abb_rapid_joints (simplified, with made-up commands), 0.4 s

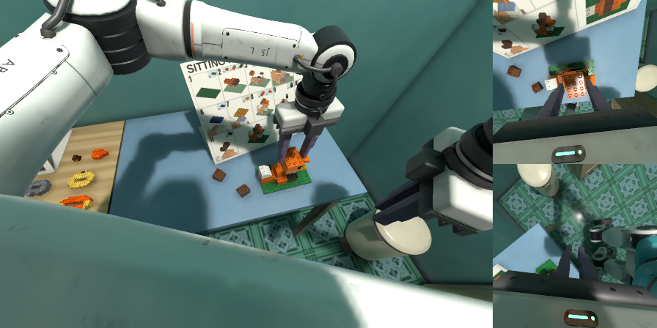R joints 85 61 -72 138 -82 101 5, 301 -220 169, 0 0 -100, -95 31 0, 17. L joints 98 3 -101 81 -81 81 103, 446 -48 110, 0 0 -100, 45 -89 0, 56. Torso joints 313. Head 12 57. Camera 138 15 509, 53 11 -84, 21 -98 0
T_ROB_R: MoveAbsJ [84.8,60.9,-72.2,137.8,-81.7,100.7,5.3], v10, fine, tool0;
T_ROB_R: g_MoveTo 16.6;
T_ROB_L: MoveAbsJ [97.7,2.6,-101.3,80.8,-80.6,80.5,103.5], v10, fine, tool0;
T_ROB_L: g_MoveTo 55.7;
Set_torso [313.3];
Set_head [12.0,57.0];

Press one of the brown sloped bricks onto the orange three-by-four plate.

T_ROB_R: MoveAbsJ [84.8,60.9,-72.3,137.8,-81.7,100.7,5.4], v10, fine, tool0;
T_ROB_L: MoveAbsJ [101.0,10.3,-100.4,92.9,-79.5,81.1,112.0], v150, fine, tool0;
T_ROB_L: g_MoveTo 52.7;
